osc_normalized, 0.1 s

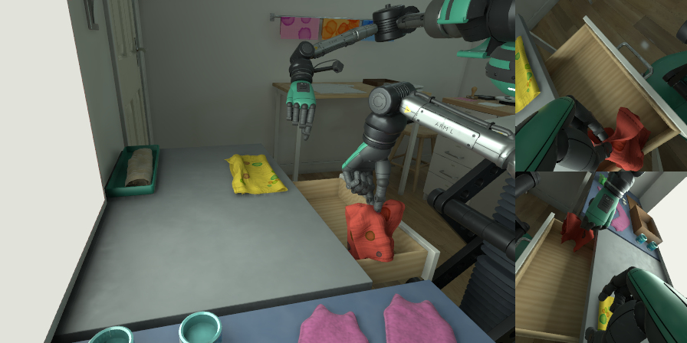R 404 -340 853, 0 0 -100, 28 96 0, 26, tips 15 18 124, 15 75 125, 6 44 74, -10 40 66, -22 39 59. L 360 -47 779, 0 41 -91, 1 91 41, 0, tips 16 -37 123, 17 -53 124, 6 -45 63, -10 -43 56, -22 -42 51. Base. Camera 731 447 1089, -22 -89 -39, -97 23 2

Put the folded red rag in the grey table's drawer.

[0.000, 0.000, 0.000, 0.000, 0.000, 0.000, 0.45, 0.000, 0.000, 0.000, 0.000, 0.000, 0.000, 0.000, 0.000, 0.000, 0.000, 0.000, 0.000, 0.000, 0.000, 0.000, -0.006, -0.023, -0.024, -0.069, 0.000, 0.001, 1.00, 0.000, 0.000, 0.000, 0.000, 0.000, 0.000, 0.000, 0.000, 0.000, 0.000, 0.000, 0.000, 0.000, 0.000, 0.000, 0.000, 0.000, 0.000]
